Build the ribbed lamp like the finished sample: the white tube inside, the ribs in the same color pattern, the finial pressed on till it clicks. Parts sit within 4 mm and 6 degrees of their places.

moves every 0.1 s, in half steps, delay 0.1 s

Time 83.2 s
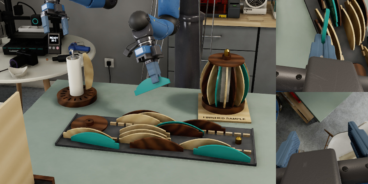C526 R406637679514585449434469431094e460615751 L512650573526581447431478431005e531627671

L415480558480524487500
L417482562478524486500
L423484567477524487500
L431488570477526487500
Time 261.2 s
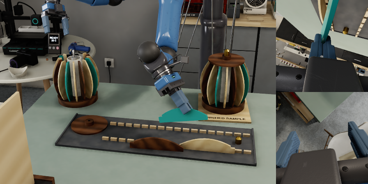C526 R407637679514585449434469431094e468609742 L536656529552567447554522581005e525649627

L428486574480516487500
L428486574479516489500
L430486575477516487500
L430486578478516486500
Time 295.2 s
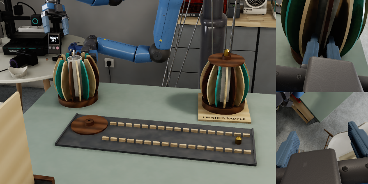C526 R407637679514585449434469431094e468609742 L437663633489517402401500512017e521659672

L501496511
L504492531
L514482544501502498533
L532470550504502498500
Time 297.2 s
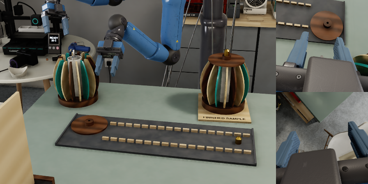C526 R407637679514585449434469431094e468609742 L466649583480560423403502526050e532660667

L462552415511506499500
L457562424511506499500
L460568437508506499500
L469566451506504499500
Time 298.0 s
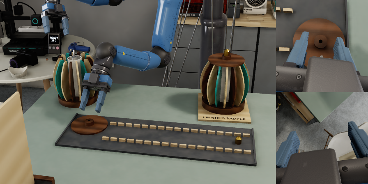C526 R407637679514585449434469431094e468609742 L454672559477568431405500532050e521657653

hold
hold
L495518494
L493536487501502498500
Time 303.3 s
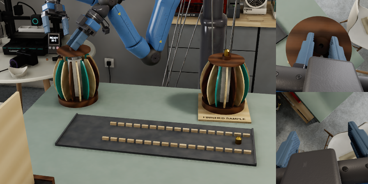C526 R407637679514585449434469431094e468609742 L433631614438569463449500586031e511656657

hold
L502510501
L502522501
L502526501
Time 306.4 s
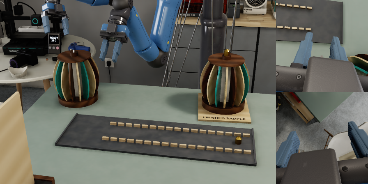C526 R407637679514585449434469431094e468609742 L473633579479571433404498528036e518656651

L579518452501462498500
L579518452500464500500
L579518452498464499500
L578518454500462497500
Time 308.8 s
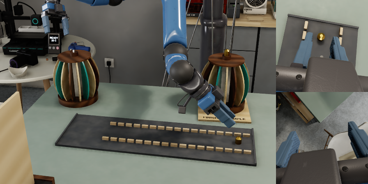C526 R407637679514585449434469431094e468609742 L575667525570570487481501402036e535640612

L510524497
L503510500
hold
hold
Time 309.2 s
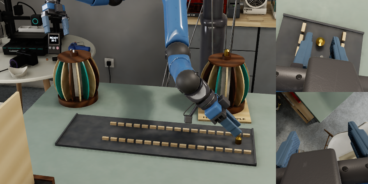C526 R407637679514585449434469431094e468609742 L578673524570570489484500401036e536639610

hold
hold
L508518499
L516536499
L517540498
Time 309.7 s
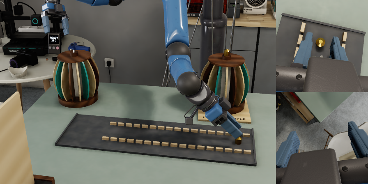C526 R407637679514585449434469431094e468609742 L579676524570570489484500401036e536639610

L514532498
L508518499
hold
hold
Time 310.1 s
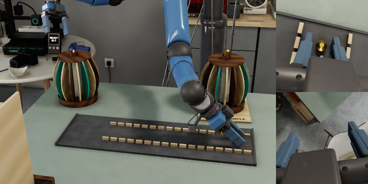C526 R407637679514585449434469431094e468609742 L582682524570570489484500401036e538639610

L500498500500500500464
hold
hold
hold
hold
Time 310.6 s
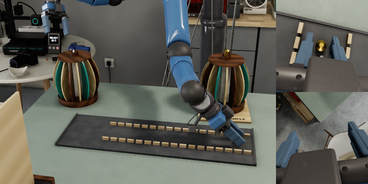C526 R407637679514585449434469431094e468609742 L582682524570570489484500401026e538639610

hold
hold
hold
L499476502
L494452505500504500500
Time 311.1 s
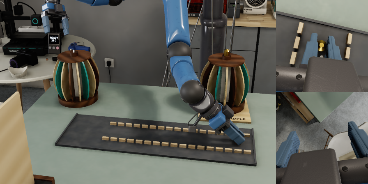C526 R407637679514585449434469431094e468609742 L582681524570570489484500401019e538639610

L471446511502516501500
L449452521502526501500
L432460529500534500500
L424466533500536500500
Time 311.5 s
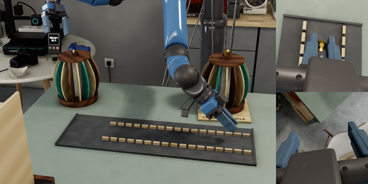C526 R407637679514585449434469431094e468609742 L573670527567571479470500405019e536643616

L420470535501536498500
L419474534503538500500
L419474536502538501500
L418474538500538500500
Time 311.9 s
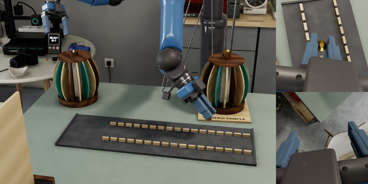C526 R407637679514585449434469431094e468609742 L556664535558571461443501418019e531651630

L417474539500538500500
L416474541502538501500
L414474543502536501500
L413476541502536501500
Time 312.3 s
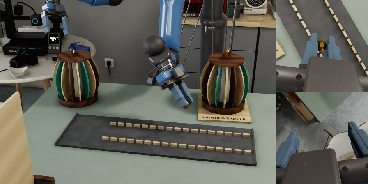C526 R407637679514585449434469431094e468609742 L537658544544572446422501437019e529655641

L413476544500538503500
L413476544500538503500
L415476545502538501500
L413474547500538500500
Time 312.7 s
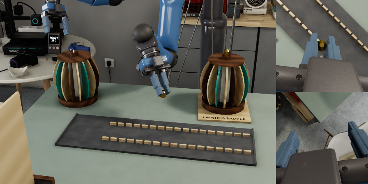C526 R407637679514585449434469431094e468609742 L518652554527572436408500462019e528658649

L412474549499538502500
L415476548500538503500
L417476549502538501500
L415474551502538501500
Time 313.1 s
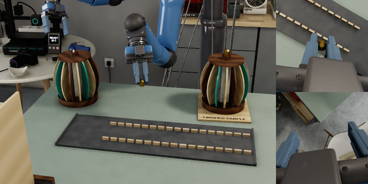C526 R407637679514585449434469431094e468609742 L499647565507572431400500490019e527658655

L414474553500538503500
L414476553499538502500
L416476554499538502500
L416474554500538503500
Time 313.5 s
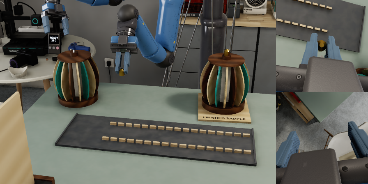C526 R407637679514585449434469431094e468609742 L480641577487572432402500519019e525658656

L416472557502540501500
L418472558500540500500
L421474558499538502500
L421474560499538502500
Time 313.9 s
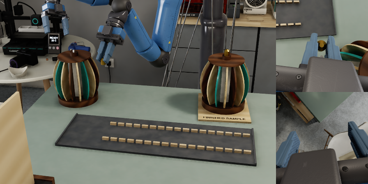C526 R407637679514585449434469431094e468609742 L463635590467571438412499547019e520658656

L421472560499538502500
L424472560499538502500
L425472561500538500500
L431472560500538500500
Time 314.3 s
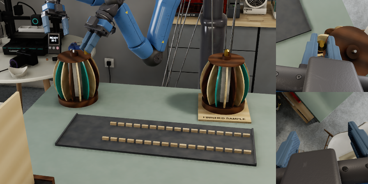C526 R407637679514585449434469431094e468609742 L446629603450571450429500570019e513656655

L441476553500534500500
L454484543500528500500
L472502526500518500500
L489516511
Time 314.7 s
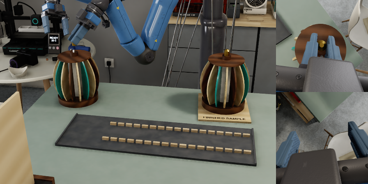C526 R407637679514585449434469431094e468609742 L434625614440571462447500585019e505653653

L498514503500502500500
hold
hold
hold
L501504498
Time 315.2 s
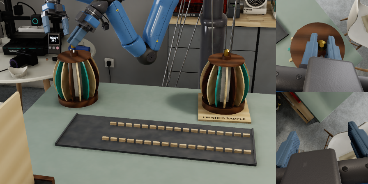C526 R407637679514585449434469431094e468609742 L433628615440571464449500586019e506654655

L503510500
L503512500
L503510500
L500510500
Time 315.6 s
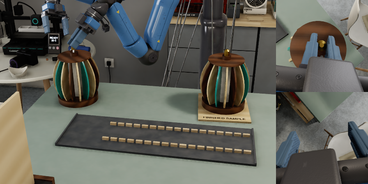C526 R407637679514585449434469431094e468609742 L433630614440571464448500586019e508655655

L500510500
L502510501
hold
hold
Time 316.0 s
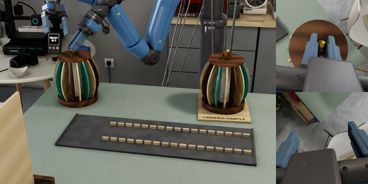C526 R407637679514585449434469431094e468609742 L433632614439571463448500586019e510655656

hold
L502502501
L502508501
L502512501
L502518501
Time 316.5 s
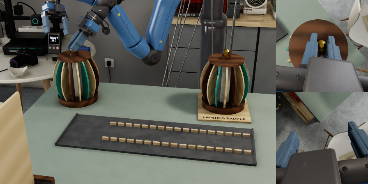C526 R407637679514585449434469431094e468609742 L433632614439570463448500586019e511656657

L502522501
L502528501
hold
hold
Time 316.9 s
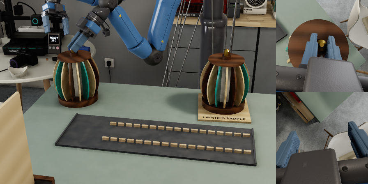C526 R407637679514585449434469431094e468609742 L433633614438569462448500586019e513656658

hold
L500516500
L500508500
L500502500
L500498500
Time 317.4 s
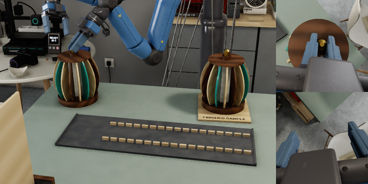C526 R407637679514585449434469431094e468609742 L433633614439570463448500586019e512656657

L500496500
hold
hold
L502496501500500500515
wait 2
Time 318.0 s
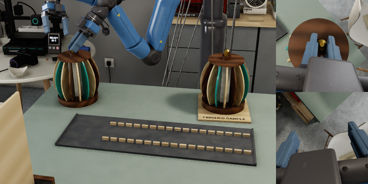C526 R407637679514585449434469431094e468609742 L433633614440571464448500586019e511656657

hold
hold
L500500500
L498492499499500504500
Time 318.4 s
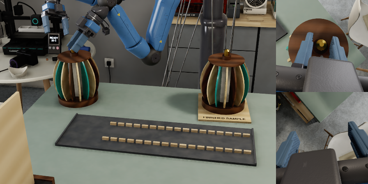C526 R407637679514585449434469431094e468609742 L433633615440571463448500586034e511656657

L495478496495500509500
L488458493492500514540
L474440488488500519540
L463432482487500520540
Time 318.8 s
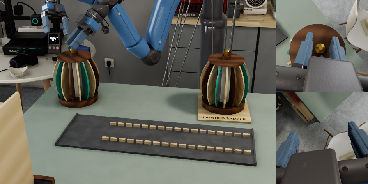C526 R407637679514585449434469431094e468609742 L432628614435566461448500586034e510655656

L459436478488500519540
L462448481492500514540
L471462485494500511540
L482476491497500508532
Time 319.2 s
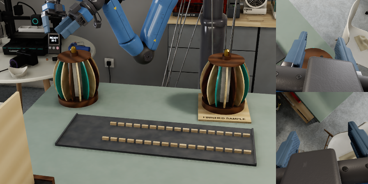C526 R407637679514585449434469431094e468609742 L423614609427553456448500586062e502652653

hold
hold
hold
hold
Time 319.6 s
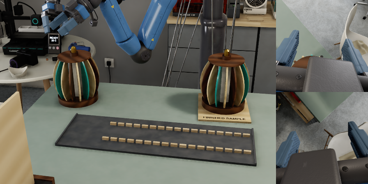C526 R407637679514585449434469431094e468609742 L421611608426550456448499586090e500651652

hold
hold
hold
hold
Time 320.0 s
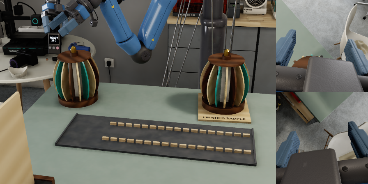C526 R407637679514585449434469431094e468609742 L421611608426550456448499586094e501651652

hold
hold
hold
L500498500
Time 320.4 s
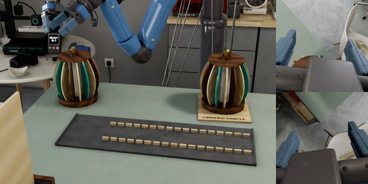C526 R407637679514585449434469431094e468609742 L421611608426550456448499586094e501651652

done
